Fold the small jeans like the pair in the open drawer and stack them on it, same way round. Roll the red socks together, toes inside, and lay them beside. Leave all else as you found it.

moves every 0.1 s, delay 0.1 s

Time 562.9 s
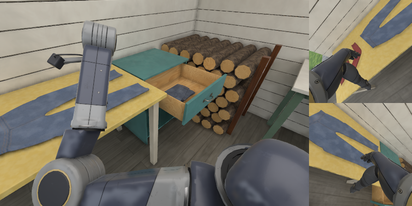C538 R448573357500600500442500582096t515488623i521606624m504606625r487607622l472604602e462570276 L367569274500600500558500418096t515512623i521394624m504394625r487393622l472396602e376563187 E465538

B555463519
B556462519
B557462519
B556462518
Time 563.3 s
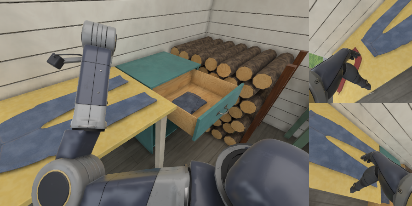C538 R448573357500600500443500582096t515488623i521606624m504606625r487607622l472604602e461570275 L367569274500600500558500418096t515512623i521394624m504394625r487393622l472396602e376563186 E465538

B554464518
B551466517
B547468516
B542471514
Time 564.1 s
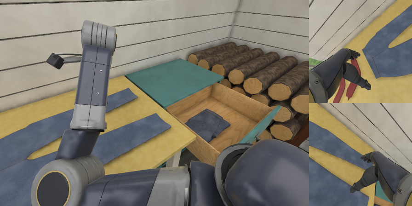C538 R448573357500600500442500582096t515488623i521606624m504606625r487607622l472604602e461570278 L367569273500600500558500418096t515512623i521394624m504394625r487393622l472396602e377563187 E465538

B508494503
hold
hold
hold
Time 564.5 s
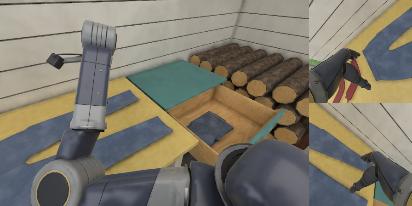C538 R448573357500600500442500582096t515488623i521606624m504606625r487607622l472604602e461570279 L367569273500600500558500418096t515512623i521394624m504394625r487393622l472396602e377563188 E465538

hold
hold
hold
hold
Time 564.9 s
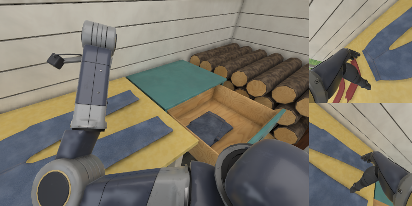C538 R448573357500600500442500582096t515488623i521606624m504606625r487607622l472604602e461570279 L367569274500600500558500418096t515512623i521394624m504394625r487393622l472396602e377563188 E465538

hold
E492506
E473521
E453536
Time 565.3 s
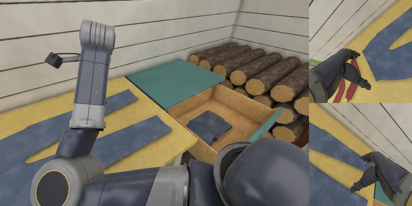C539 R446573356500600500441500581096t515488623i521606624m504606625r487607622l472604602e460570278 L366569272500600500559500419096t515512623i521394624m504394625r487393622l472396602e377562187 E464539

E447541
E461530
hold
hold
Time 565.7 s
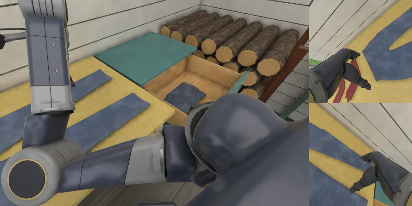C547 R422570345500600500427500568096t515488623i521606624m504606625r487607622l472604602e451566272 L361566247500600500573500432096t515512623i521394624m504394625r487393622l472396602e388559166 E453547

hold
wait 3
E502500
E518503
E546509
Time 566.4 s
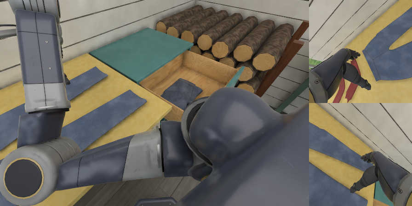C548 R420569344500600500426500567096t515488623i521606624m504606625r487607622l472604602e451566271 L360565245500600500574500433096t515512623i521394624m504394625r487393622l472396602e389559164 E452548

E580517
E609523
E625526
E625526
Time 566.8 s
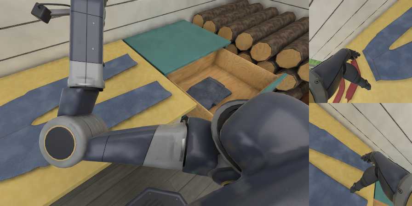C552 R465568365500600500454500589096t515488623i521606624m504606625r487607622l472604602e468565286 L374564293500600500547500411096t515512623i521394624m504394625r487393622l472396602e373558208 E472552

E608522
E577516
hold
hold
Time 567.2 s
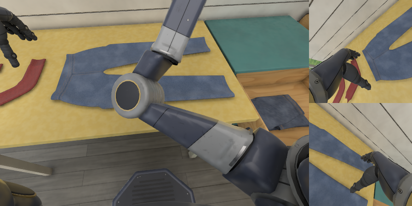C557 R523566369500600500493500600096t515488623i521606624m504606625r487607622l472604602e493563295 L410562340500600500507500400096t515512623i521394624m504394625r487393622l472396602e374556262 E496557

hold
hold
hold
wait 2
B503499500
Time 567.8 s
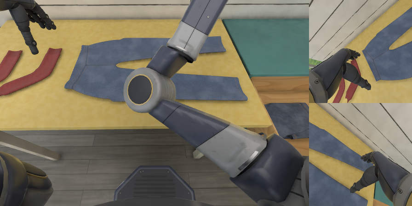C558 R531566367500600500500500600096t515488623i521606624m504606625r487607622l472604602e497563296 L417562345500600500500500400096t515512623i521394624m504394625r487393622l472396602e376556270 E500558

B512496502
B522493504
B525492504
B517494503
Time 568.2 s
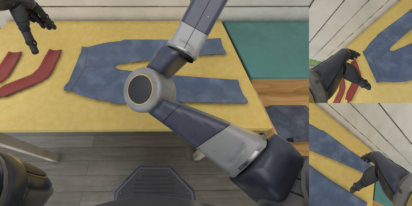C558 R531566368500600500500500600096t515488623i521606624m504606625r487607622l472604602e498563297 L417562346500600500500500400096t515512623i521394624m504394625r487393622l472396602e377556272 E500558

hold
hold
hold
hold
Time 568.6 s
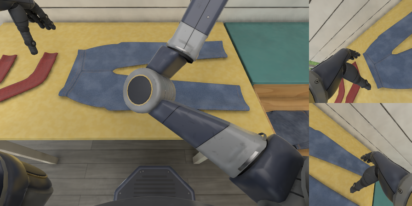C558 R531566366500600500500500600096t515488623i521606624m504606625r487607622l472604602e497563295 L417562345500600500500500400096t515512623i521394624m504394625r487393622l472396602e376556269 E500558

hold
hold
hold
hold
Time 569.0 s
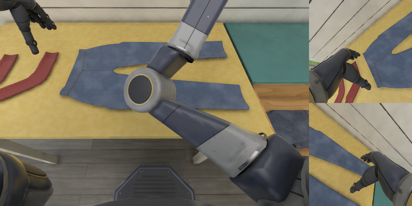C558 R531566367500600500500500600096t515488623i521606624m504606625r487607622l472604602e497563295 L417562345500600499500499400096t515512623i521394624m504394625r487393622l472396602e376556270 E500558

hold
hold
R501498500 L501497500
R501491499e501491501 L501490499e500491501
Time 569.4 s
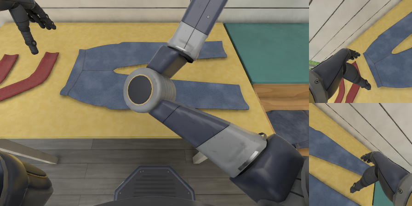C558 R531566367500600500500500600096t515488623i521606624m504606625r487607622l472604602e497563296 L417562345500600500500500400096t515512623i521394624m504394625r487393622l472396602e376556270 E500558

R501482498e500482500 L501482498e500483500
R501477498e500479500 L501477498e500478501
R501477499e501479501 L501477499e501479502
R502480500e501480501 L501480500e500480501
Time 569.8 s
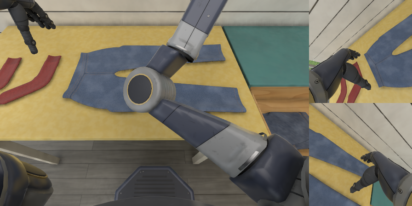C558 R531565367500600500500500600096t515488623i521606624m504606625r487607622l472604602e497562296 L417562345500600500500500400096t515512623i521394624m504394625r487393622l472396602e376555270 E500558

R501487499e500486500 L501487499e500486500
R501496499
hold
R501499499
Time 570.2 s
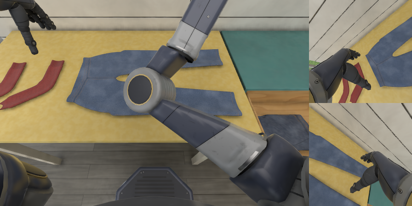C558 R531566367500600500500500600096t515488623i521606624m504606625r487607622l472604602e497563296 L417562345500600500500500400096t515512623i521394624m504394625r487393622l472396602e376556270 E500558

hold
hold
hold
R502497501501500500500
R502492505503500500500
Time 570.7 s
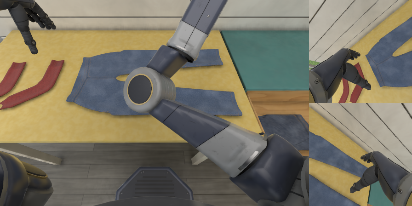C558 R531566367500600500500500600096t515488623i521606624m504606625r487607622l472604602e497563296 L417562345500600500500500400096t515512623i521394624m504394625r487393622l472396602e376555270 E500558

R503486509506500499500e507501507
R503480512509499498500e510505509
R503474515511499498500e512503511
R503469518512499498500e516503514
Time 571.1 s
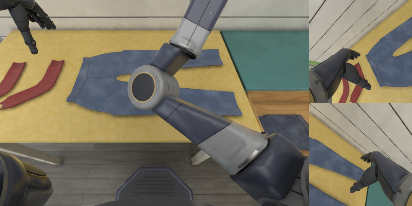C558 R532560371502600508499492600096t515488623i521606624m504606625r487607622l472604602e500563298 L417562345500600500500500400096t515512623i521394624m504394625r487393622l472396602e376556270 E500558

R502466520513498497500e519502516
R501463521515497496500e521503516
R498462520515496496500e526504518
R496464520515495495500e529506518
